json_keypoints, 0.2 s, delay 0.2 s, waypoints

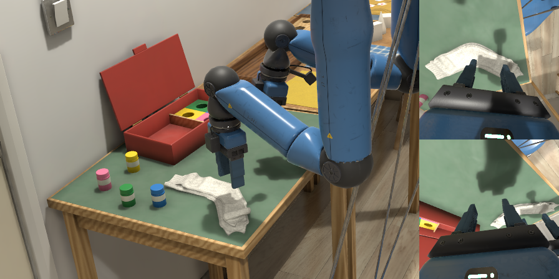R 364 -38 108, 19 14 -97, -69 72 -3, 56. L 359 146 70, 1 0 -100, -83 56 -1, 55. Base. Camera -354 1289 853, 49 -74 -45, -86 -50 -11
{"right": {"points": [341.5, -54.8, 224.3, 390.6, -65.9, 108.9, 338.0, -10.5, 106.5]}, "left": {"points": [358.0, 146.3, 190.3, 328.1, 166.7, 69.9, 390.1, 125.2, 70.6]}, "base": [0.0, 0.0, 0.000]}

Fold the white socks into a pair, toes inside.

{"right": {"points": [293.0, -100.0, 226.0, 343.4, -118.8, 111.1, 302.7, -47.1, 111.1]}, "left": {"points": [362.0, 141.9, 190.9, 332.4, 160.2, 70.1, 396.0, 121.3, 71.7]}, "base": [0.2, -0.2, 0.000]}
